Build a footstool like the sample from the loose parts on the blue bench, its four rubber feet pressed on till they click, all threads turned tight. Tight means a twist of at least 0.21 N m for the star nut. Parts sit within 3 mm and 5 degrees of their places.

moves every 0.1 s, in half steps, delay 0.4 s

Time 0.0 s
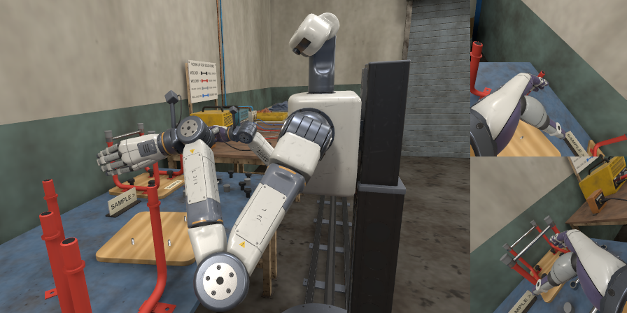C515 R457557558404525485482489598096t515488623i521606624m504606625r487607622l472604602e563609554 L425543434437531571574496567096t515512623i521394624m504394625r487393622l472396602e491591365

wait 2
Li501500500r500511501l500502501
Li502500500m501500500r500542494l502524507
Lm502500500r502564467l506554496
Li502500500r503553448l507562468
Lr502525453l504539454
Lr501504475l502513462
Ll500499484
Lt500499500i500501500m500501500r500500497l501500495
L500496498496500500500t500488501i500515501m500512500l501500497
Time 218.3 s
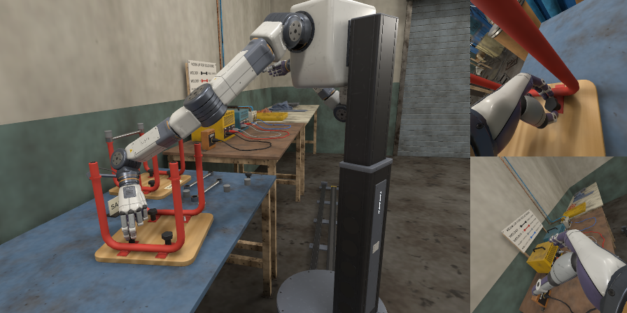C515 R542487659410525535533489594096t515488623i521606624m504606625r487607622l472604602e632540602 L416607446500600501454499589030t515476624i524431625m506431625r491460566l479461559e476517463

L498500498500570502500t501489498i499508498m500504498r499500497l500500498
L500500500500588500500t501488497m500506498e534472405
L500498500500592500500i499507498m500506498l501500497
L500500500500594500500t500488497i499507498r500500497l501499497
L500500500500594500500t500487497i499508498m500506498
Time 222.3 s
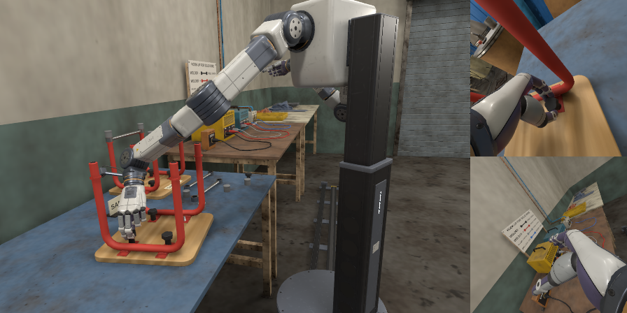C515 R543487659410525535533489594096t515488623i521606624m504606625r487607622l472604602e632539602 L416607445500600500497500600025t515475624i523435625m506435625r491460561l480461555e482514449

L502500502502582498500
L502500502502538500500t500486497i499507498m499507498r500499499
L500500502500512500500t500495499i500504499m500504499
L500500502500504500500t500502500i500501500m500501500r500500501
L500502502t500504500i500498500m501498500r500501501
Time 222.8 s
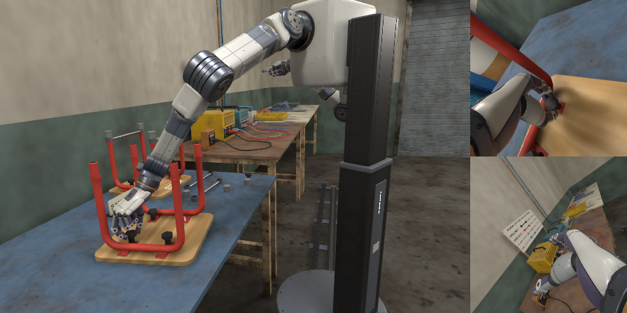C515 R543487659410525535533489594096t515488623i521606624m504606625r487607622l472604602e632539602 L416607445500600500587500549025t515474624i524434625m507434625r490459557l479460552e484494431

Lt500505500i500496500m500496500
L500502500502472500500t500506500i500493500m500493500r500500502l500500503
L498500498500434502500t500503500m500493499r500501504l500501503
L498500500500410502500i500497500m500496500
L500500500500404500500m500499500r500500502l500501505e499558538
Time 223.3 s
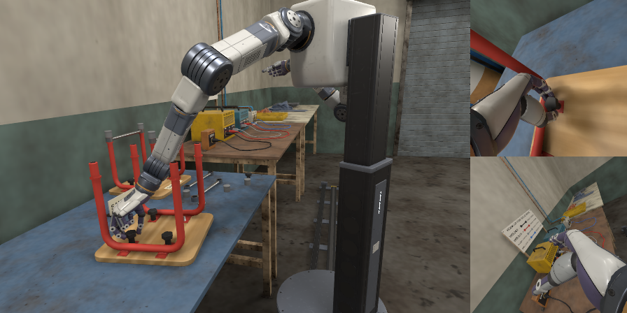C515 R542487659410525535533489594096t515488623i521606624m504606625r487607622l472604602e632539602 L416607446501600500592500539028t515476624i524432626m506433626r490459557l479460552e484494431

L500500500500404498500m500501500r500500502
L500500500500404500500r500500502
L500502500500404500500r500500502l501500502
L500500500498404500500t500496500i500505500m500503500r500500503
L500500502498406498500t500495500i500506500m500505500r500500503
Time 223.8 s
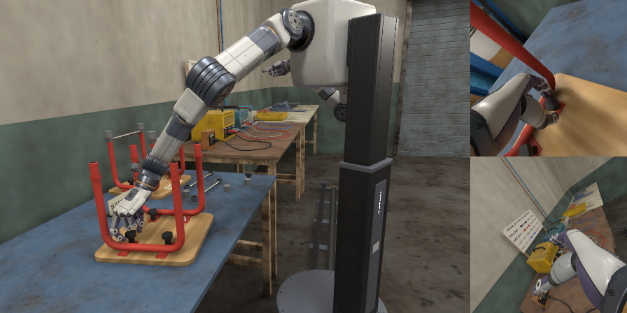C515 R543487659410525535533489594096t515488623i521606624m504606625r487607622l472604602e632539602 L416608446500600501559500580040t515480624i524426626m506425625r490460561l478461555e485503435

L500500502500410498500i500506500
L502500502500432500500t500496500i500506500m500505500
L502500502498464500500t500496500i500506500m500505500
L502500500498488500500t500496500i500501499m500505500
L502500500500496500500t500501500i499501499m500502500
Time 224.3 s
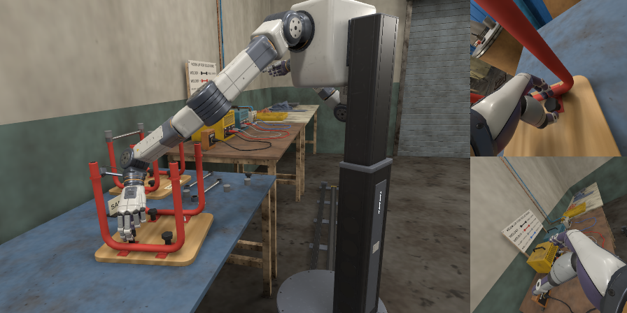C515 R543487659410525535533489594096t515488623i521606624m504606625r487607622l472604602e632539602 L416607445500600501480499598033t515478624i524430626m506428625r490460565l479461559e480516453

L500500498500518500500t501493498i499506498m500502499r500500499
L498500498500550500500t501487497i498510498m500504498r500500497l500500498
L498500498500576500500l501500497e536484405
L500500500500588500500t501487497m500505498r500500497
L500500500500594500500t501485496i499509498r500500497l501499497
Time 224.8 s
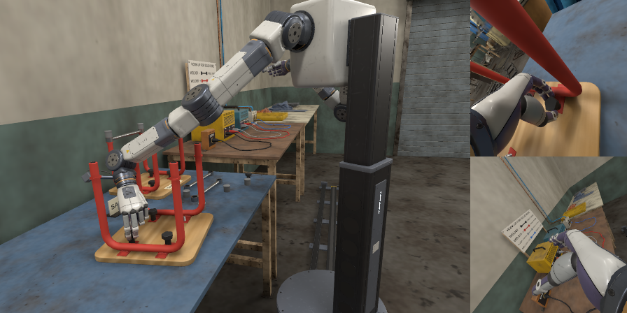C515 R543487659410525535533489594096t515488623i521606624m504606625r487607622l472604602e632539602 L417607446500600501450499586027t515475625i524432625m507434626r490460566l479461559e475517466

L500500500500596500500t501483496i499510498m499506498r500500497
L500500500500596500500t501482495r500500497l500500498
L500500500502596500500t501483495i499511497r500500497l500500498
L500500500502596498500i498511497l500500498
L500500500500594498500e493438467
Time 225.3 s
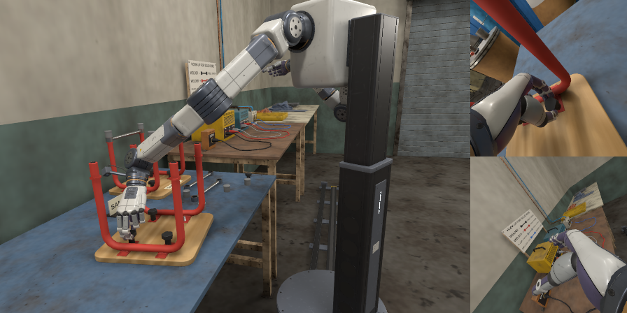C515 R543487659410525535533489594096t515488623i521606624m504606625r487607622l472604602e632539602 L416608445500600500518500598025t515474624i524434626m506435625r490460562l479461556e484510442

L500500500500582500500r500499498l500499498
L502500500502548500500
L502500500502520500500t500490498i499507499m500504499r500500499l500500499
Lt500499500i500502500m500501500r500501501l500501501
L500500500500502500500t500502500i500499500m500499500
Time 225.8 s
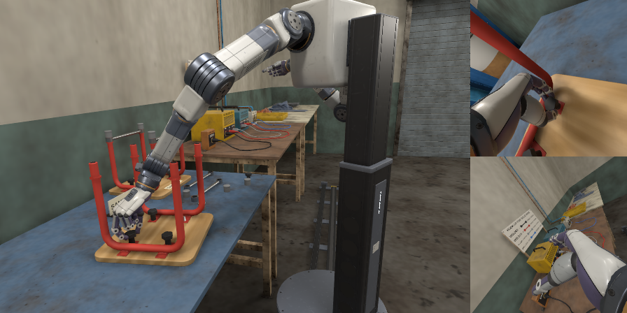C515 R543487659410525535533489594096t515488623i521606624m504606625r487607622l472604602e632540602 L416608446501600500580500559024t516473624i524434626m505434625r491460559l479460553e484498432

L500500500500502500500t500504500i500497500m500497500
L500500500500488500500t500508500i499492499m500493500r500500502l500500501
L498500500500452500500t500506500i499492499m501493500r500500503l500500503
L496500500500420502500t499504500i499495499r500500503
L498500500500406500500i500500499m501499499
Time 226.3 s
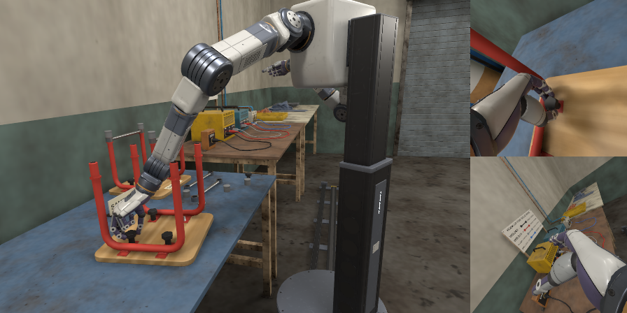C515 R542487659410525535533489594096t515488623i521606624m504606625r487607622l472604602e632540602 L417608446500600500592500539026t516474624i525432627m505433626r491460558l478460553e484494431

L500500498500404500500i500502500m500501500r499499504l500500502
L498500500500404500500m500501500e491560555
L500500500500404500500r500499503
L498500500500402500500r500500502l501500502
L500500500498404500500t500495500i500506500m500505500l501500503
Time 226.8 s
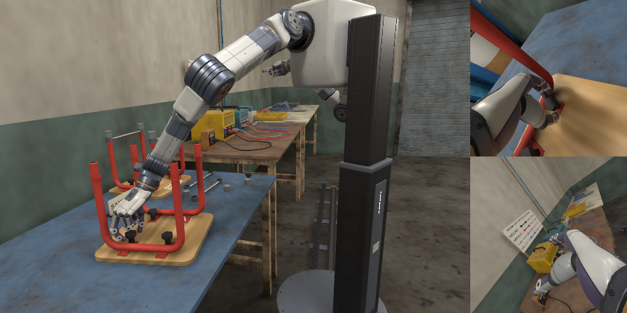C515 R543487659410525535533489594096t515488623i521606624m504606625r487607622l472604602e632540603 L416608446500600500566500575040t515480624i524424625m506425625r491461561l478461556e485501434

L500500500498408498500
L500500500500420498500i500506500m500505500l500500501
L502500502500452500500t500496500i500506500m500505500
L502500502498482500500t500502500i500506500m500505500
Lt500501500i500502500m500501500
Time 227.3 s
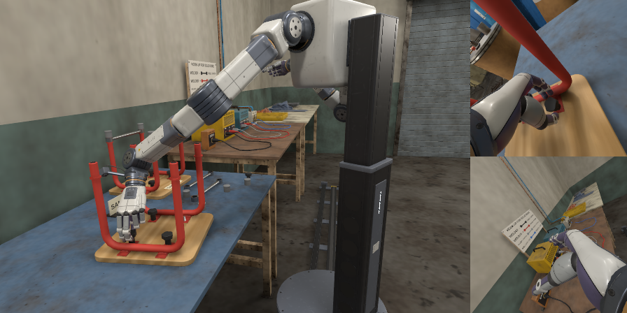C515 R543487659410525535533489594096t515488623i521606624m504606625r487607622l472604602e632540602 L416608445499600501487499599038t515480624i524427626m506427625r490460566l479461559e481515451

Lt501493499i499503499m500502499r500500499l500500499
Lt501486497i499506497m500505497r500500497l500500497
L498500500500522500500t501483496i499509497m500507497l501500497
L498500498500554500500m500507497r500500497
L500498498500582500500t501485496i498511497m500509497r500500497l501499498
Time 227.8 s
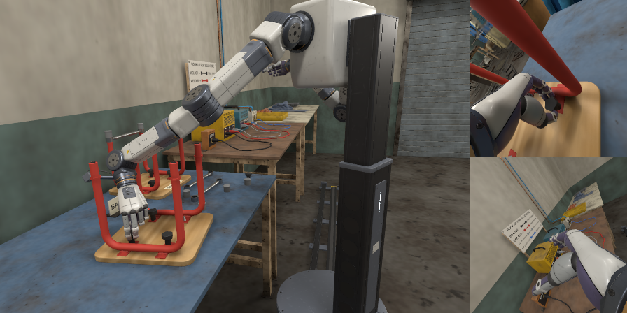C515 R543487659410525535533489594096t515488623i521606624m504606625r487607622l472604602e632540602 L417608446500600500452500588029t515478624i524434626m506434626r490460566l479461560e475517464

L500498498500598500500l501499498e533460398
L500500498500608500500r500500497l500500498
L500498500500612500500t501484496i499509498m500507498r500500497l500500498
L500498502502616500500
L500498500502616500500t501483496r500499498l500499498
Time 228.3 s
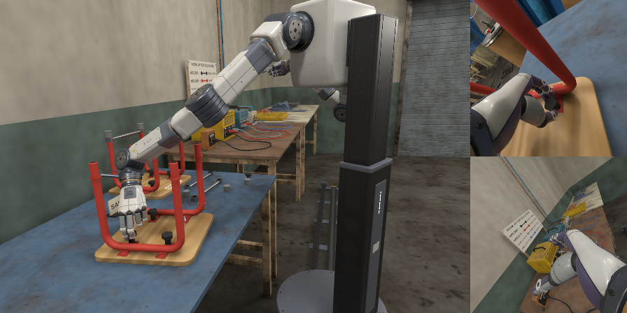C515 R543487659410525535533489594096t515488623i521606624m504606625r487607622l472604602e632540602 L416608446500600500491500600025t515474624i524435625m506434625r490460562l479460556e482514448

L500500502500608500500
L502500502500572500500e494456481
L502500502502532500500t500488497i499507498m500506498r500499499l500500499
L502500502502508500500t500496499i499503499m500502499r499500500l500501500
L502500500500502500500t500502500i500499500m500499500r500501500l500500501
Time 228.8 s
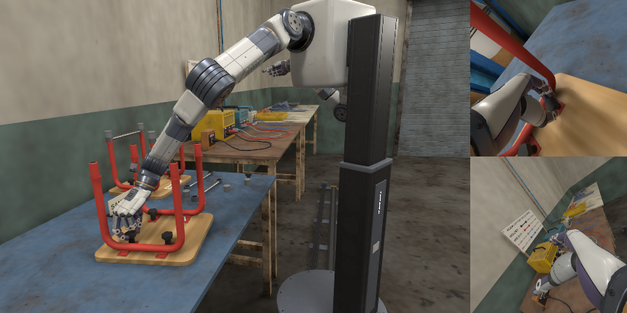C515 R543487659410525535533489594096t515488623i521606624m504606625r487607622l472604602e632540602 L416608445500600500571500570025t515475624i524435626m506434625r490460558l479460553e485500433

L500500500500502500500t500504500i500498500m500498500r500501501l500500501
L500500500500496500500t500506500i500496500m500496500
L498500500500464500500t500507500i499493499m500494499r500500503l500500502
L498500500500428500500t500503500i499493499m500494499r500500503l500500503
L498500500502408500500i500497500m500497500r500501503l500500503
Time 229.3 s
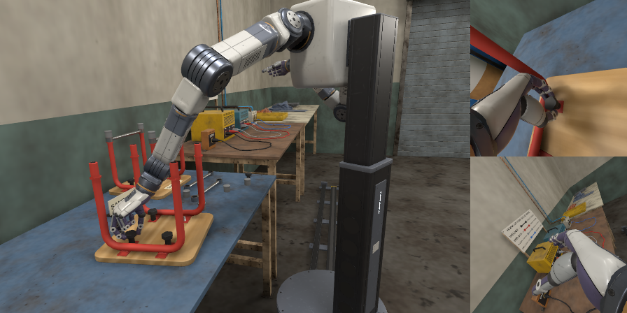C515 R542487659410525535533489594096t515488623i521606624m504606625r487607622l472604602e632540602 L417608446500600500591500542028t515475624i524432626m506432626r490460558l478460553e484494431

L498500500500404500500r500499504l500500503
L500500500500404500500m500501500r500499504
L500500500498404500500i500501500m500501500
L500500500498404500500r500500502l501500501e479552576
L500500500500406500500t500496500i499506499m500505500l501501502
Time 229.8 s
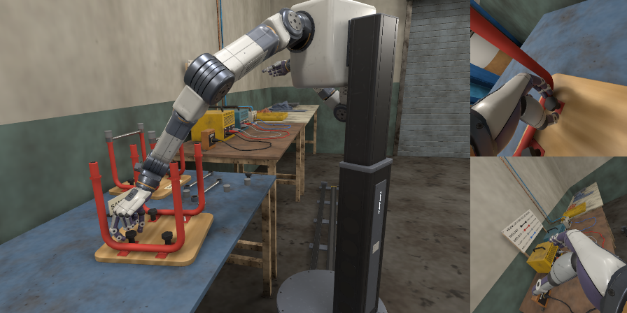C515 R543487659410525535533489594096t515488623i521606624m504606625r487607622l472604602e632540602 L416608446500600501567499575040t515480624i524425625m506425625r490460561l478459555e484501434

L498500500500410500500i500506500r500500501
L500502500500418500500m500505500
L502500502498438498500t500497500i500504500m500505500
L502500500498468498500t500497500i500506500m500505500
L500498500498488500500m500505500
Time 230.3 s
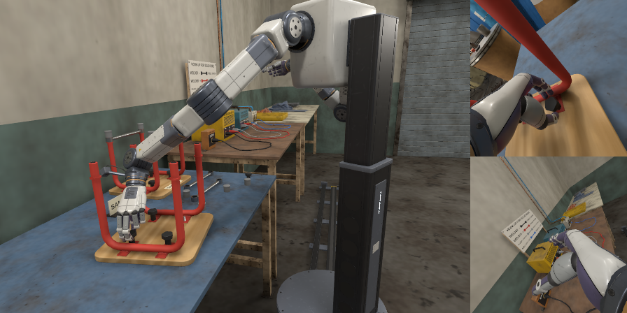C515 R543487659410525535533489594096t515488623i521606624m504606625r487607622l472604602e632540602 L416608445499600501489499599037t515479624i524427625m506427625r490460565l479460558e481515450

L500500500500496500500t499500500i500501500m500501500
L500500500500514500500t501493499i499503499m500502499r500500499l500500499
L498500500500544500500t501486497i498506498m500505498r500500497l500500497
L500500498500564500500t502483496i498509497m500508497
L498500498500580500500r500500497
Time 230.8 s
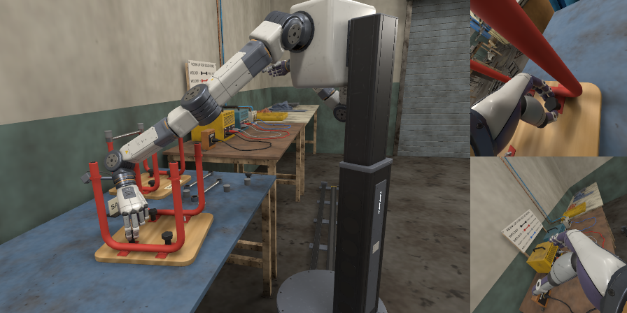C515 R542487659410525535533489594096t515488623i521606624m504606625r487607622l472604602e632540602 L417608446500600500447500585027t515476624i524434626m506434626r490459566l479460559e474517467

L498500498500594500500t501483496i499511497m499509497r500500497l501499498e530460406
L498498500502606500500m499508497l501499498
L500500500502612500500r500500497l501499498
L500500502500610500500i499510497r500500497l500500498
L500500502500610500500
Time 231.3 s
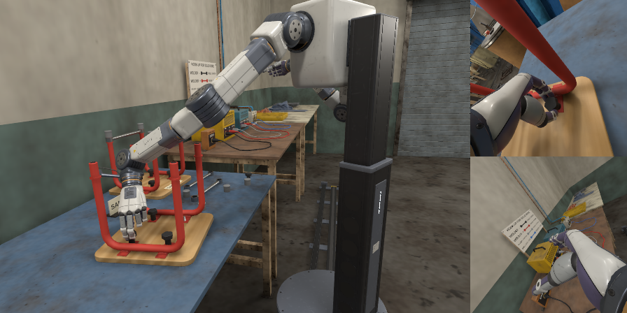C515 R543487659410525535533489594096t515488623i521606624m504606625r487607622l472604602e632539602 L416608446500600500483500599025t515474624i523434625m506435625r490460563l479460556e481516453

L502500502502590500500t501483495r500499497l500500498
L502500502502548500500
L502500502500516500500t500492498i499506499m500504499r500500499
L500500502500504500500t500501500i500501500m500501500r500501501l500500501
Lt500503500i500499500m500499500
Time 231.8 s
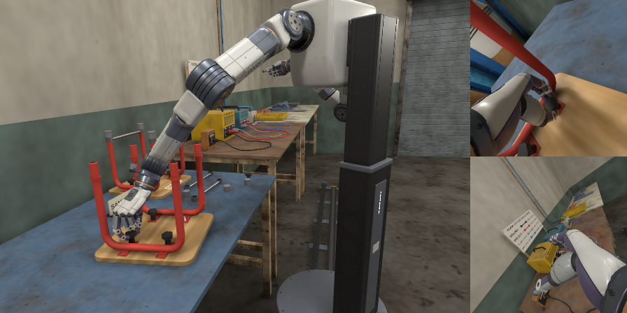C515 R543487659410525535533489594096t515488623i521606624m504606625r487607622l472604602e632539602 L416608445500600499570500571024t515474624i524434626m506436625r491460559l479460553e485501434

L500500500502502500500t500505500i500497499m500497499
L500500500500478500500t500507500i500494499m500492499r500500502l500500502
L498500500500436500500t500505500i500494499m501492499r500501503l500500503e498534522
L498500500500402502500i500496500m501494500r499499504
L498500500500390500500i500499500m501499500r499500504l500500503
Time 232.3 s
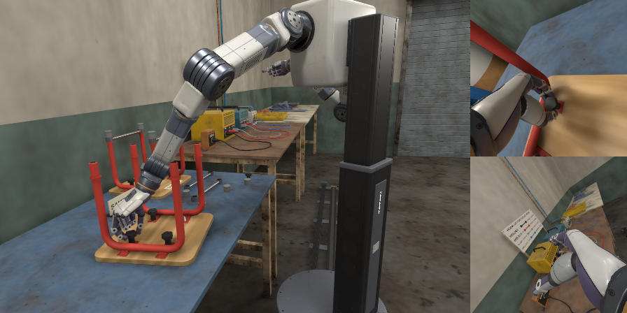C515 R543487659410525535533489594096t515488623i521606624m504606625r487607622l472604602e632539602 L417608446501600500585500553028t515475624i524431626m505433626r491460558l479459553e484497431

L500502498500388500500r500499503
L500500498500386500500r500500502
L502500500498392500500t500495500i500504500m500504500r500500503l501501503
L502500502498404498500
L502502502500416498500i500504500m500504500
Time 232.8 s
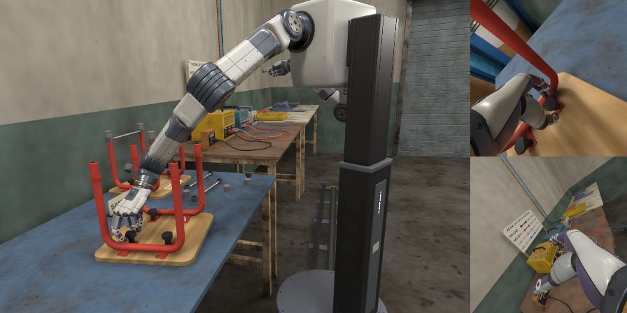C515 R543487659410525535533489594096t515488623i521606624m504606625r487607622l472604602e632540602 L416608446500600501544500590040t515481624i524425625m506425625r490460562l478459556e484506438

L502500502500442500500t500496500i500504500m500504500
L502500502498474500500t500502500i500504500m500504500
Lt500502500i500504500m500504500
Li500504500m500504500
L500500500500500500500i500504500m500499500
